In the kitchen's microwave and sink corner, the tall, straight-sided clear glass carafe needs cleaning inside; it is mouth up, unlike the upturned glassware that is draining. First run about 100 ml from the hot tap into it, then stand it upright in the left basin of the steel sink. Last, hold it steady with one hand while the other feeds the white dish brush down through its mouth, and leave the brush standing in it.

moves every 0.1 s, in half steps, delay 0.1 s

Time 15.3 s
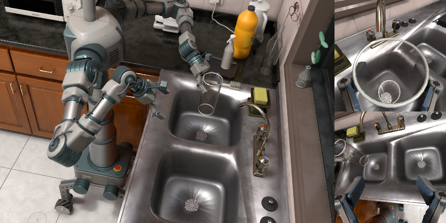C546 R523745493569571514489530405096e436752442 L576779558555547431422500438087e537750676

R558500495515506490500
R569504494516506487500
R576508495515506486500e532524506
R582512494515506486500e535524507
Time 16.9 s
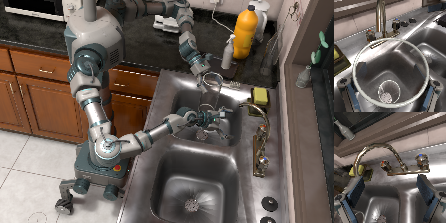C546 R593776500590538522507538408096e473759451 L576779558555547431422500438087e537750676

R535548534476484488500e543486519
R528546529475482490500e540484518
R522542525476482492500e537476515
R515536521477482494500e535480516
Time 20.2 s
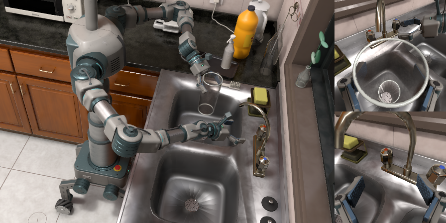C546 R603795509586537534536500407096e487752456 L576779558555547431422500438087e538755676

Re505504502 Le505516497
Re504504503 Le504518498
R497496504e504502504 Le504516498
Re507502505
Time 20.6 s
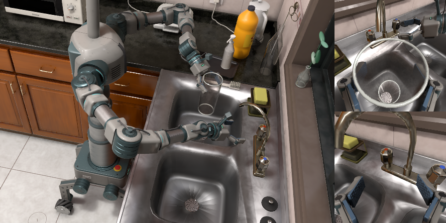C546 R603795509586537534536500407096e487753455 L576779558555547431422500438087e539758676

R497500504e506504504 Le504514498
Re504502504 Le502512499
L496500502
hold
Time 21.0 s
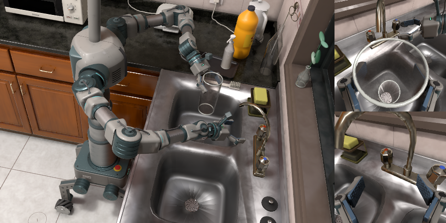C546 R603795509586537534536500407096e487754455 L576779558555547431422500438087e539760675

hold
hold
hold
R503502505500502500500 L502506499
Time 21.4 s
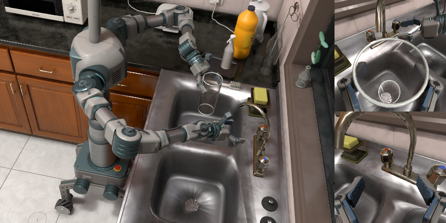C546 R603795509586537534536500407096e487753455 L576779557555547431422501438087e539760675

R511508508500506500490 L509516495501502502500
R522516516500510500500 L517530489502504504500
R533522521500514500482 L525546483500506504500
R541528524500516500500 L532558479500508504500e510526475
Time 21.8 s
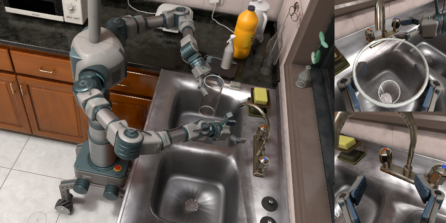C546 R606797510588537530533500405086e490757457 L578783556553548431421500439087e540762674

R546532528500516500500 L537566475503508505500e511522472
R548532532500514500500 L537568475505508506500e512522462
R548530532499510498500 L537570475505508506500e512526458
R546524528499506498500 L537562475503506505500e511522459
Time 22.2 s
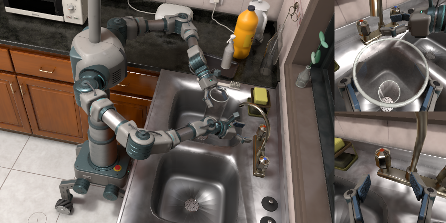C546 R618805517590538520521500402076e502768467 L587800549546552428417497445087e543769666

R543520528 L535558476502506504500e510518457
R539514525 L533544477501504502500e510510457
R538512521 L532536479501502502500
R534510519 L531528482
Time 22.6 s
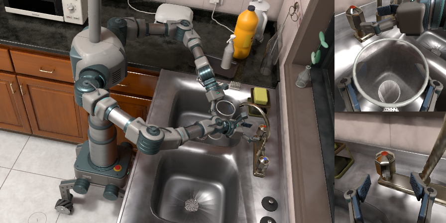C546 R628811522591538518520500402076e510771477 L595813543541554427415495448087e545772657

R532504515 L531520482
R527504513 L526518485
R522502512 L522514486
R513500509 L515506490
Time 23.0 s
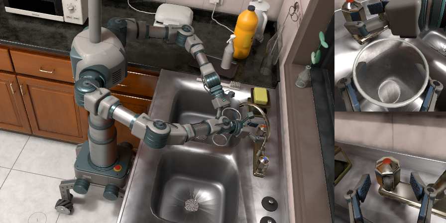C546 R635813525591538518520500402076e515771484 L603819539541555427415495448087e546774650

R507498505 L507502496
L500498500
R497496504
hold
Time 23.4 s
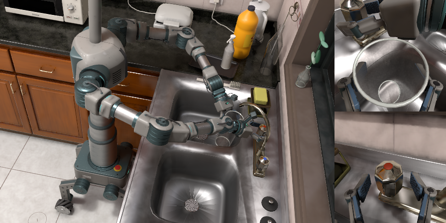C546 R637813526591537518520500402076e516771486 L605820537541555427415495448087e546775648

R496498502500500500460
R496498502500500500460
R495498503500500500460
R495496503500500500460
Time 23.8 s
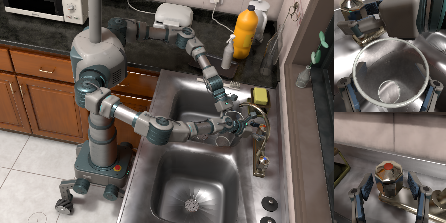C546 R637813526591537519520500402051e516771486 L605820537541555427415495448087e546775648

R496496500500502500490
R496496500500502500490
R496496500500502500490
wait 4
R495496498 L493496499
hold
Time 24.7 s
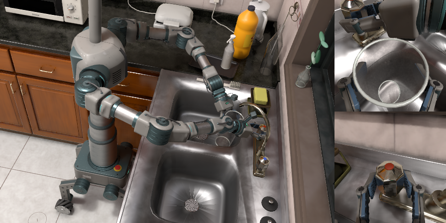C546 R637813526591537518520500402051e516771486 L605820537541555427415495448087e546775648

hold
hold
R493498499498494501500
R493498499498484501500
R494500501500474500500
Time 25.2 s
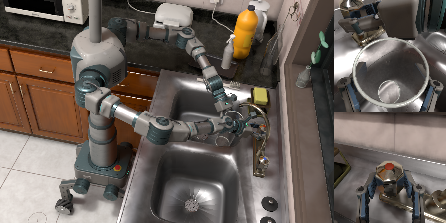C546 R637813526590538521523500403051e516769486 L605820537541555427415495448087e546775648

R494500501500468500500
R493498499499466498500
R493498499497466499500
R493498499497466499500
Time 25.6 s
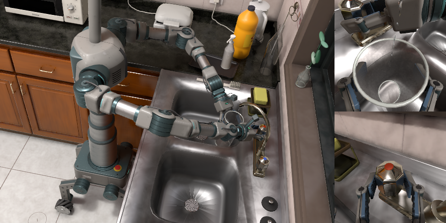C546 R637813526583536542545501411051e519762492 L605820537541555427415495448087e546775648

R494498501496466500500
R494498501496472502500
R493498499498480501500
R491498500497490499500
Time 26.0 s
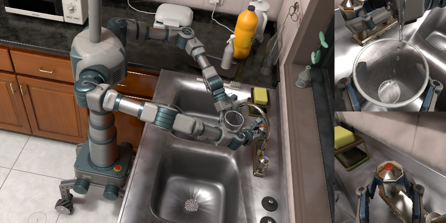C546 R638813526572537558562501422051e521766498 L605820537541555427415495448087e546775648

hold
hold
hold
hold
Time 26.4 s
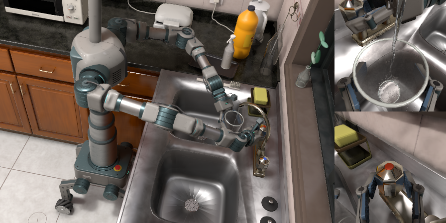C546 R638813526570538561565501424051e522769501 L605820537541555427415495448087e546775648

hold
hold
hold
hold
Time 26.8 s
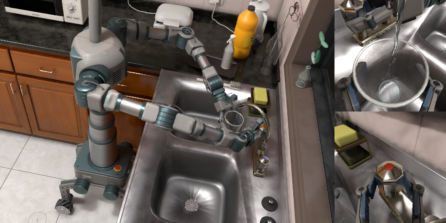C546 R638813526570538561565501424051e522769501 L605820537541555427415495448087e546775648

hold
hold
hold
hold
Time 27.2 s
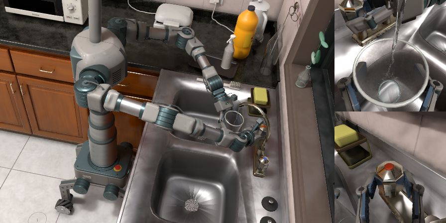C546 R638813526570538561566501424051e522769501 L605820537541555427415495448087e546775648

hold
hold
hold
hold
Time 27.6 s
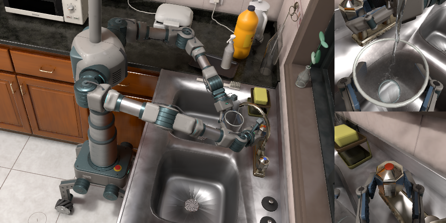C546 R638813526570538561566501425051e522769501 L605820537541555427415495448087e546775648

hold
hold
hold
hold
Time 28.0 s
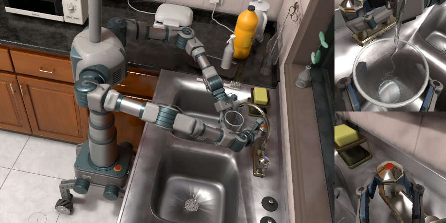C546 R638813526570538561566501425051e522769501 L605820537541555427415495448087e546775648

hold
hold
hold
hold
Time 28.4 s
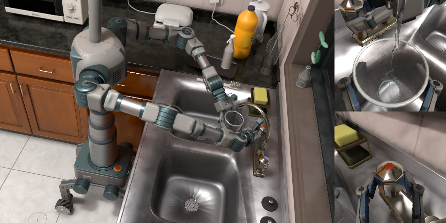C546 R638813526570538561566500425051e522769501 L605820537541555427415495448087e546775648

hold
hold
hold
hold
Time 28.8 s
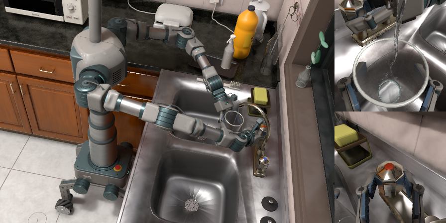C546 R638813526570538561566500425051e522769501 L605820537541555427415495448087e546775648

hold
hold
hold
hold
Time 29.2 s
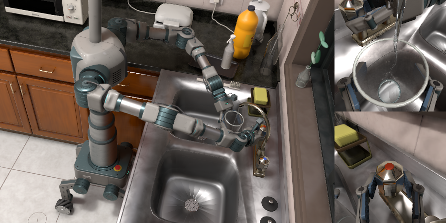C546 R638813526570538561566500425051e522769501 L605820537541555427415495448087e546775648

hold
hold
hold
hold
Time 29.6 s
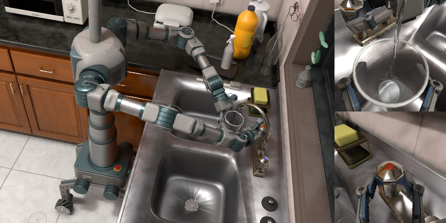C546 R638813526570538561566500425051e522769501 L605820537541555427415495448087e546775648

hold
hold
hold
hold
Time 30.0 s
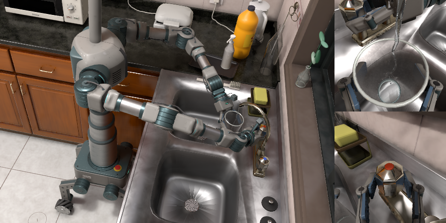C546 R638813526570538561566500425051e522769501 L605820537541555427415495448087e546775648

hold
hold
hold
hold
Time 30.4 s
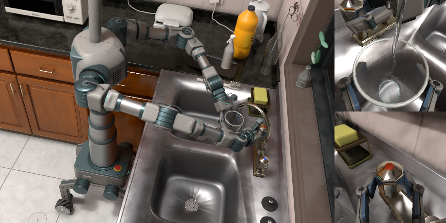C546 R638813526570538561566500425051e522769501 L605820537541555427415495448087e546775648

hold
hold
hold
hold
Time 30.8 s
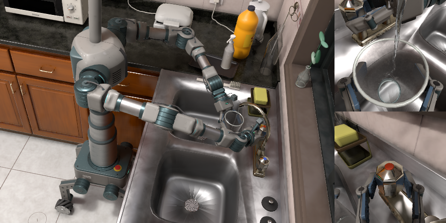C546 R638813526570538561566500425051e522769501 L605820537541555427415495448087e546775648

hold
hold
hold
hold
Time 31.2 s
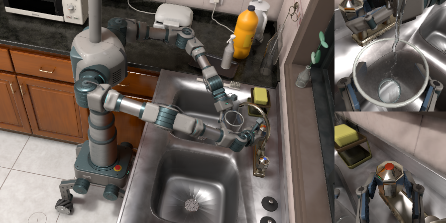C546 R638813526570538561566500425051e522769501 L605820537541555427415495448087e546775648

hold
hold
hold
hold
